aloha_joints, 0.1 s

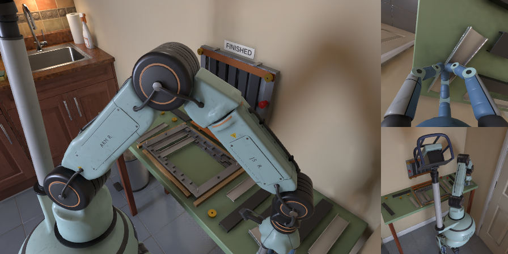R joints 52 29 103 10 43 -48, 289 -389 19, 0 0 -100, 98 -20 0, 0, tips 0 -8 146, 6 5 146, -6 5 145. Torso joints 252. Base. Camera -67 -503 677, 50 63 -59, 78 -63 -2
[0.901, 0.511, 1.798, 0.180, 0.747, -0.830, 0.00, 0.000, -0.008, 0.146, 0.006, 0.005, 0.146, -0.006, 0.005, 0.145, 0.252, 0.000, 0.000, 0.000]

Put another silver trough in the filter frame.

[0.903, 0.473, 1.795, 0.173, 0.788, -0.830, 0.00, 0.000, 0.004, 0.140, -0.006, -0.003, 0.138, 0.005, -0.004, 0.138, 0.252, 0.000, 0.000, 0.000]
